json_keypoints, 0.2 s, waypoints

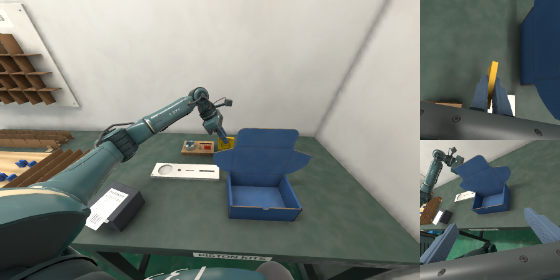R 280 -314 329, 54 67 -52, 56 -74 -37, 110. L 588 150 152, 10 -53 -84, -98 -20 0, 8. Base. Head 22 36. Camera 111 33 497, 76 30 -58, 37 -93 0
{"right": {"points": [215.6, -393.9, 391.3, 243.6, -265.8, 353.4, 316.5, -362.1, 305.2]}, "left": {"points": [575.3, 213.8, 253.4, 573.6, 147.5, 152.4, 601.4, 153.0, 152.3]}, "base": [0.0, 0.0, 0.000], "head": [0.380, 0.620]}

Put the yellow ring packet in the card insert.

{"right": {"points": [215.3, -394.2, 391.1, 243.2, -266.1, 353.1, 316.2, -362.3, 304.9]}, "left": {"points": [574.8, 213.6, 253.9, 574.5, 147.6, 152.9, 599.8, 152.6, 152.8]}, "base": [29.6, 7.4, -0.073], "head": [0.377, 0.619]}
